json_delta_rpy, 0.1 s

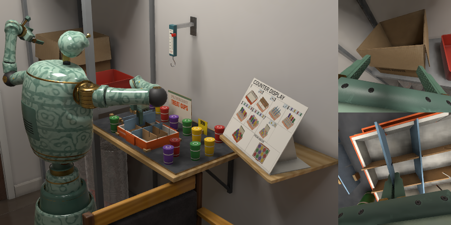R 380 -184 79, 3 0 -100, 1 -100 0, 2. L 185 631 423, 82 41 -41, 16 -83 -53, 110. Base. Camera -896 -2140 1033, 56 75 -36, 80 -60 -1

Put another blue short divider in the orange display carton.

{"right": {"position": {"x": 0.0, "y": 0.0, "z": -4.3}, "rotation": {"roll": 0.1, "pitch": 0.4, "yaw": 0.1}, "grip": 0.00}}
